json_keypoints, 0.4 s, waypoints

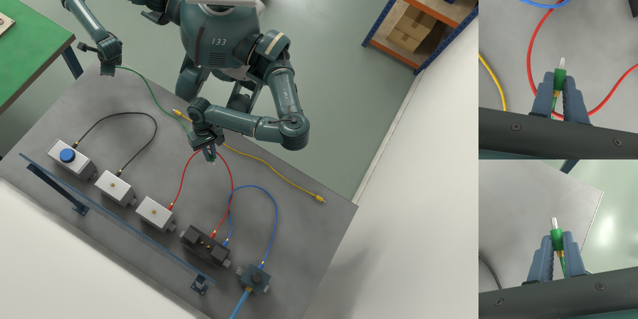R 302 -301 134, -9 -38 -92, -80 -52 30, 14. L 385 209 135, 23 37 -90, 86 -52 0, 13. Base. Camera 792 442 1392, -34 -11 -94, -53 84 9
{"right": {"points": [312.5, -254.5, 244.2, 315.3, -292.0, 129.0, 288.4, -309.4, 138.9]}, "left": {"points": [357.4, 165.3, 243.4, 398.9, 200.8, 135.2, 370.4, 218.1, 135.1]}, "base": [0.0, 0.0, 0.000]}

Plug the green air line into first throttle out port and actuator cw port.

{"right": {"points": [369.3, -203.8, 238.1, 399.0, -235.1, 125.7, 387.9, -251.4, 129.1]}, "left": {"points": [398.4, 140.2, 235.9, 446.5, 162.4, 127.8, 434.6, 178.9, 127.8]}, "base": [-0.1, 0.0, 0.000]}
